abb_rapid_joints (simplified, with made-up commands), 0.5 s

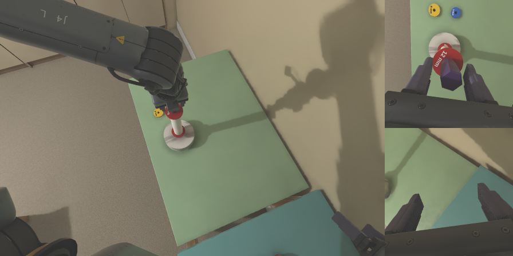R joints 55 128 -87 144 -21 -3 -74, 289 -422 316, 57 21 -80, -1 -97 -25, 94. L joints 125 28 -126 120 -65 6 31, 457 174 347, 20 11 -98, 58 -82 3, 54. Torso joints 548. Base. Head 19 69. Camera 213 19 856, 34 12 -93, 33 -94 0
T_ROB_R: MoveAbsJ [55.2,127.6,-87.1,143.8,-21.2,-2.6,-73.6], v10, fine, tool0;
T_ROB_R: g_MoveTo 94.0;
T_ROB_L: MoveAbsJ [124.6,28.0,-126.2,119.8,-64.9,5.8,31.1], v10, fine, tool0;
T_ROB_L: g_MoveTo 53.7;
Set_torso [548.4];
Set_base [0.0,0.0,0.0];
Set_head [19.4,68.8];

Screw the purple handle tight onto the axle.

T_ROB_R: MoveAbsJ [55.2,127.7,-86.9,143.8,-21.3,-2.5,-73.5], v10, fine, tool0;
T_ROB_L: MoveAbsJ [119.3,32.7,-121.1,111.6,-67.8,17.7,67.2], v80, fine, tool0;
